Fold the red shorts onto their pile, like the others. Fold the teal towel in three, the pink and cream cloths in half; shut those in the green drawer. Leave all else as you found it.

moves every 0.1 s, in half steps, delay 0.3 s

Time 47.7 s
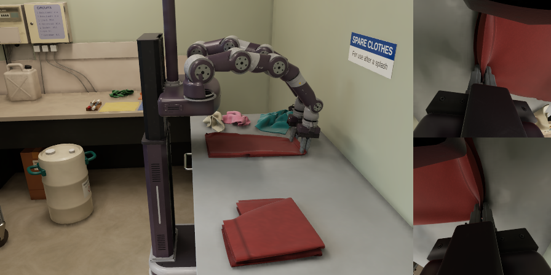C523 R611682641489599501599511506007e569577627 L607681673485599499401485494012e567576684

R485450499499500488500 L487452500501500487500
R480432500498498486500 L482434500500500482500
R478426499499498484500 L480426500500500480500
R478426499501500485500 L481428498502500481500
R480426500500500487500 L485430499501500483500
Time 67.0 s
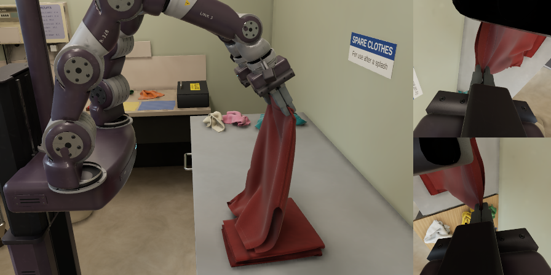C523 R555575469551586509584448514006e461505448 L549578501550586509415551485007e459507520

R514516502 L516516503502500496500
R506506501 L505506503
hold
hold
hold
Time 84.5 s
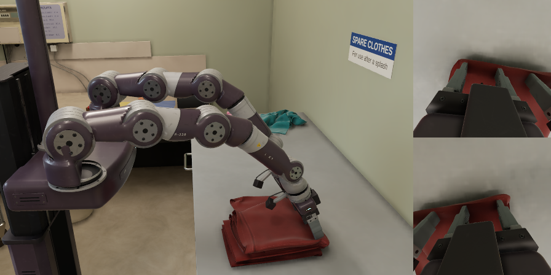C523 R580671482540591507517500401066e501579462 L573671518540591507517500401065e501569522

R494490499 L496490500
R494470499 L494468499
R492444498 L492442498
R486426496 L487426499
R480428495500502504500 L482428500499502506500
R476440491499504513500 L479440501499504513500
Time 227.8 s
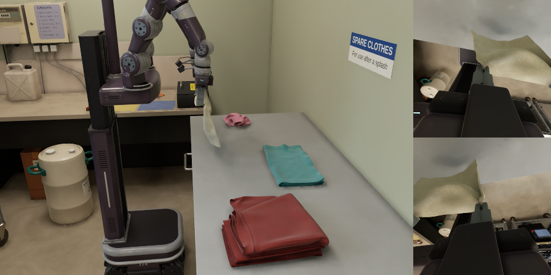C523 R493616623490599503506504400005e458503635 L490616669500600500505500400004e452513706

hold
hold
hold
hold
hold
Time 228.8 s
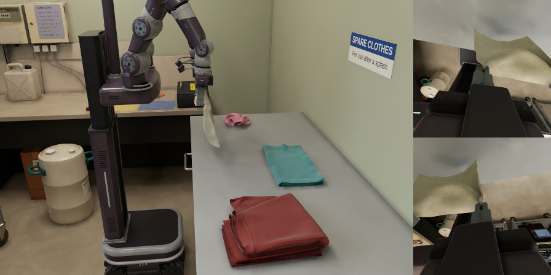C523 R493616623490599503506504400005e458503635 L490616669500600500505500400004e452513706

hold
hold
hold
hold
hold
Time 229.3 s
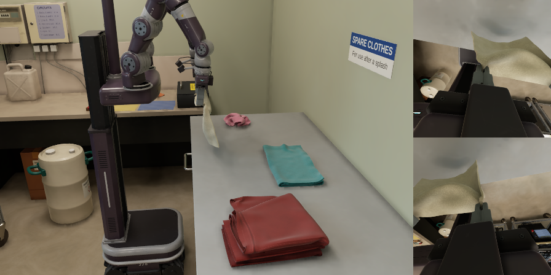C523 R493616623490599503506504400005e458503635 L490616669500600500505500400004e452513706

hold
hold
hold
hold
hold
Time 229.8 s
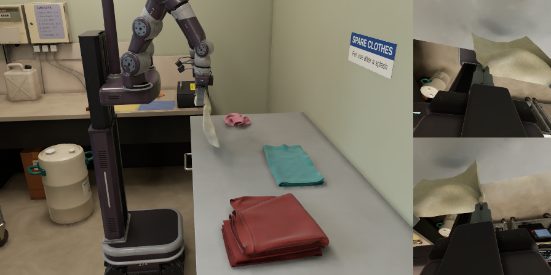C523 R493616623490599503506504400005e458503635 L490616669500600500505500400004e452513706

hold
hold
hold
hold
hold
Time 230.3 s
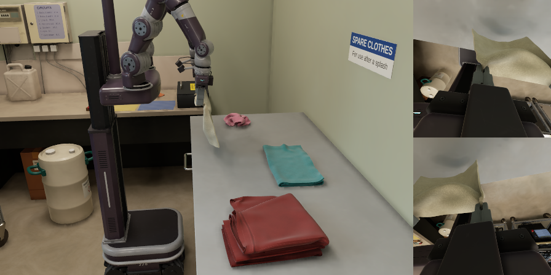C523 R493616623490599503506504400005e458503635 L490616669500600500505500400004e452513706

hold
hold
hold
hold
hold
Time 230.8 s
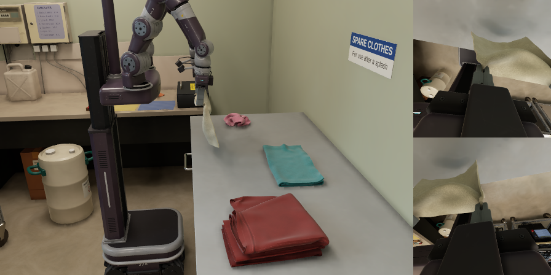C523 R493616623490599503506504400005e458503635 L490616669500600500505500400004e452513706

hold
hold
hold
hold
hold
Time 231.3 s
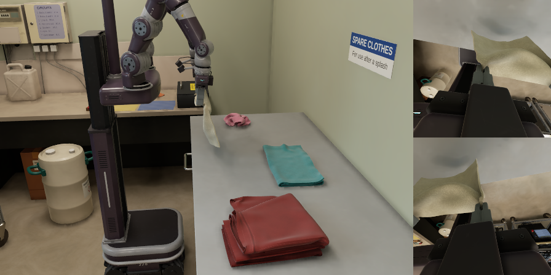C523 R493616623490599503506504400005e458503635 L490616669500600500505500400004e452513706

hold
hold
R495508506499500502500 L496514505498500504500
R491520509497500505500 L493534510499500506500
R490532513496498509500 L491552514499500511500
R490538517497500512500 L491562515499500515500
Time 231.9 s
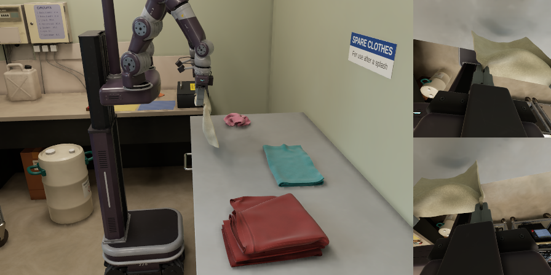C523 R493616623490599503506504400005e459504635 L490616669500600500505500400004e452514706

R491538518496500514500 L492560516499500517500
R492534516496500514500 L495552515498498514500
R498528514 L498540514498498510500
R509522513498500504500 L509528513
R530518512498500499500 L528520511499500497500
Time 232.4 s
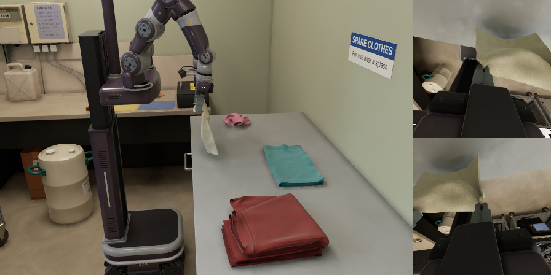C523 R491626627478598500505501400005e469510636 L488632673486599500505501400004e461523703

R548516511500498496500 L548516511501500494500
R564514510500498496500 L564514510501500494500
R574512508500500496500 L573512510499500493500
R574514508499500493500 L573514510500500491500
R570516506 L571516509500500491500
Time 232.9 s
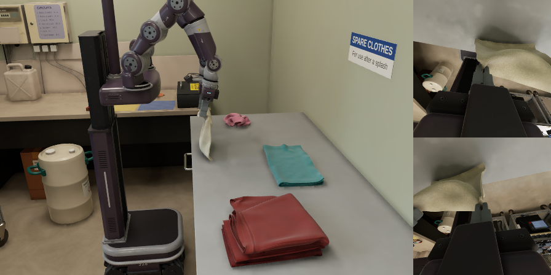C523 R498632630478597499505500400005e478517637 L496638676486599499505500400004e468530703

R564518506499500493500 L564518506501500489500
R560520504501500489500 L562518505501500487500
R557522505501500487500 L557520505501500487500
R557524505501498489500 L557522505500500487500
R556526502501498489500 L556526504499500488500
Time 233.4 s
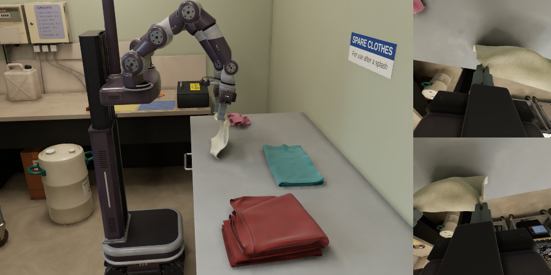C523 R518636631482598499505500400005e486526638 L515643677493600500505500400004e476540705

R556528502499500488500 L556526504501500489500
R554530503499500488500 L556528504501498487500
R554530503501500489500 L556528504501498485500
R553532505501500489500 L551530504500500487500
R548532505499500488500 L548530505500500487500
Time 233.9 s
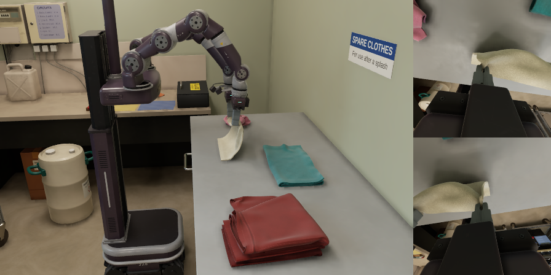C523 R534644632491600500505500400005e493536638 L531650678502600500505500400004e482552705

R540528503499500488500 L539526505499500488500
R528520502 L527518504500500491500
R513508501500498496500 L513508501501500494500
hold
hold
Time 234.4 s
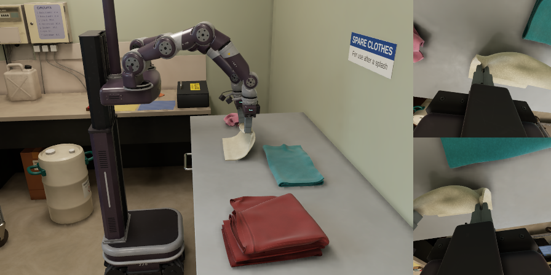C523 R547653633499600500505500400005e498547639 L544658679512599500505500400004e485564706

hold
hold
R499498502
hold
hold
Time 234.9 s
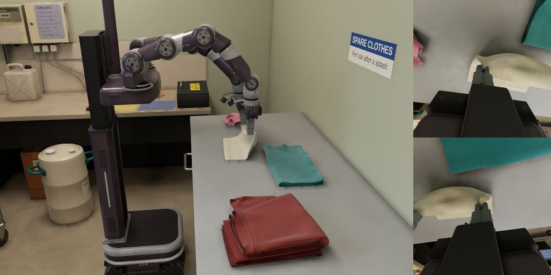C523 R548654633500600500505500400005e498547639 L545659679514599501505500400004e485564706

hold
R496510500 L496506503
R493522501500502500500 L495516502499502502500
R489536499 L493526501500502504500
R485542499498502499500 L489532499500502504500
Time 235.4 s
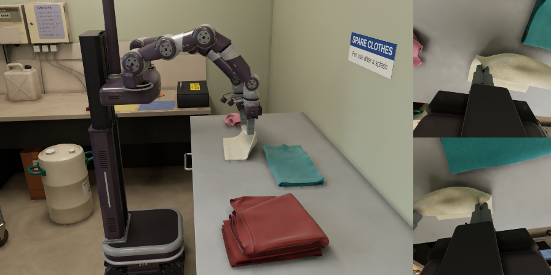C523 R548655633500600500505500400005e498548639 L545659679514599501505500400004e485565706

R478544499498502499500 L483534499500502504500
R471542500 L476532500499502506500
R464538501501502498500 L468530503499502506500
R458536500 L462528502497502505500
R455530501500502500500 L458526500499502506500
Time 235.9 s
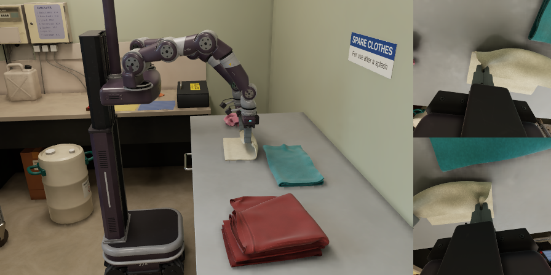C523 R544666632500600500503500400005e500554638 L542668679509600501503500400004e485572705

R455526501 L455524501499502506500
R453522500498502499500 L455520501499502506500
R451522501 L454516503499500506500
R457514502 L459512503501500507500
R469508501 L468508503
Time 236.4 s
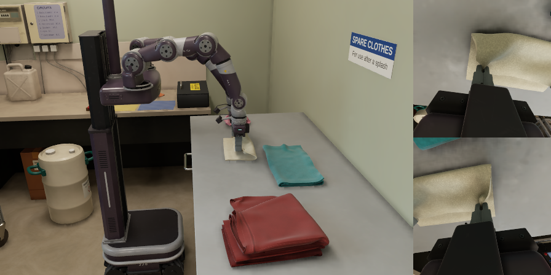C523 R531676632500600500501500400005e500555636 L530676678503600500501500400004e484571704

R483502503 L484502501
hold
R499498502 L497498501
hold
hold
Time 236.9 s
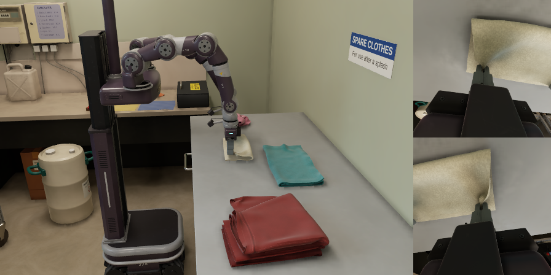C523 R526678632500600500501500400005e499555636 L525678678500600500501500400004e483570702

hold
R490500502 L492500503
R484502501 L485502504
R481502502 L481502502
R481500502 L482502500
R488500501 L488500501
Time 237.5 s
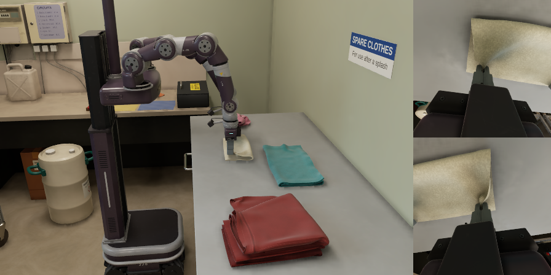C523 R525678632500600500501500400005e499555636 L525678679500600500501500400004e483569702

hold
hold
hold
hold
R497496496500500500534 L497496507500500500534
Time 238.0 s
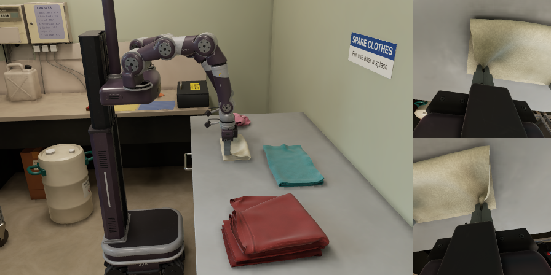C523 R522679632500600500501500400005e499555636 L522679679500600500501500400004e483568702

R497494492 L497496512
R499494488 L499494513
R498492490 L499492513
R498490490 L499492513
R497490492 L499490513
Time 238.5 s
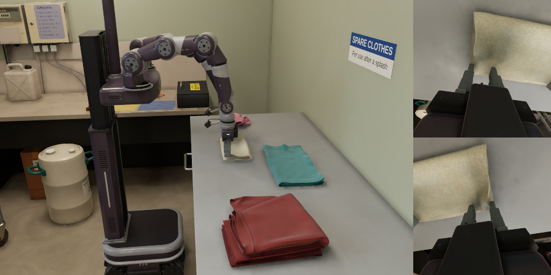C523 R522678630500600500501500400039e499555634 L522678680500600500501500400038e483567702

R497490492 L498488510
R496488494 L498488510
hold
L498496504
hold
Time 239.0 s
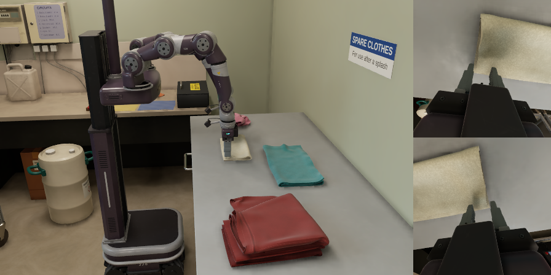C523 R522676628500600500501500400039e498553632 L522676683500600500501500400038e483564704

R500498500
R498494499 L499494502
R498476495 L498476508
R498456490 L498456514
R498446486 L496446518
R495450487 L496450518
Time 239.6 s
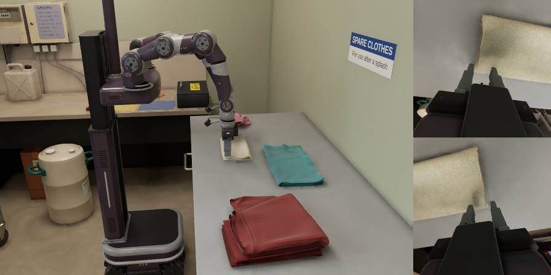C523 R522674627500600500501500400039e497551632 L522674684500600500501500400038e483562705

R497468492 L498470510
L500490504
L499498502
hold
R498496504 L498498504500502500503
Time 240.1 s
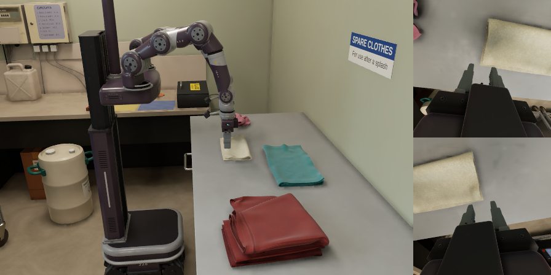C523 R522664624500600500501500400039e494543631 L522664686500600500501500400038e482553707

R497494516500494500500 L499492515500508500500
R499490530500488500500 L502488529500514500500
R500486547500480500500 L505484546498524499500
R501484560500472500500 L506480558498532499500
R500484566500470500500 L507478561500534500500
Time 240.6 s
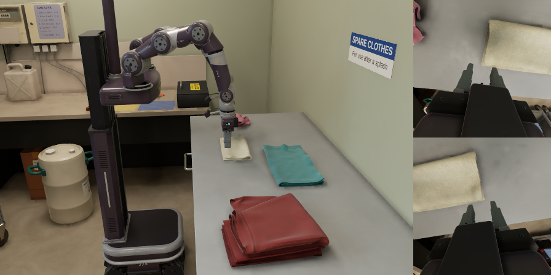C523 R522664627500600500505500400039e494542633 L522663689500600500496500400041e483552709

R501484564500470500500 L507480561502534501500
R499486564500470500500 L507482561502534501500
R499488564502470501500 L507484561500534500500
R502488563502470501500 L508486559500534500500
R502490563501470498500 L509488557500534500500
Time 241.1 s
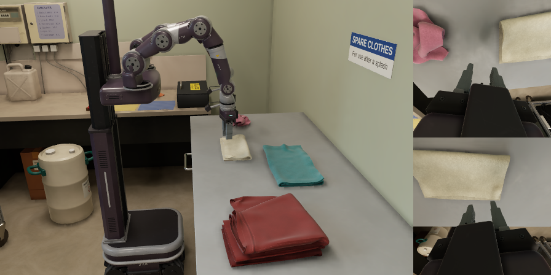C523 R523660644500600499532499405039e494539645 L525659705500600500465500406041e484546719

R502492563500470500500 L507488556500534500500
R500492562502470501500 L508488554500534500500
R501492560502470501500 L508490554502534501500
R503494559500470500500 L508492553502534501500
R503496559500470500500 L507494550500534500500
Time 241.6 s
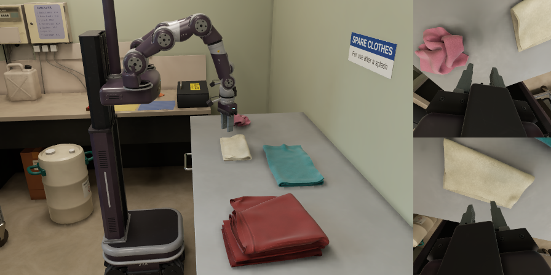C523 R523658660500600500557500418039e493537657 L527656720500600499437499422041e486543729

R501496558503470499500 L507496550500534500500
R501496558503472499500 L507496550501534498500
R502496556501472498500 L507498547501534498500
R502498556501472498500 L507500545500534500500
R504500557501472498500 L507500545500534500500
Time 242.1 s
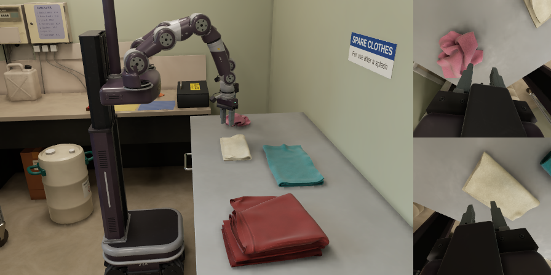C523 R524657676500600500578500437039e491538667 L530655734500600500416500446041e487543737

R505502555500472500500 L508502544501534498500
R505502555501472498500 L508504544501534498500
R503504554501472498500 L508506544499534497500
R506506554501472498500 L507508541499534497500
R506508554501472498500 L507510541501534498500
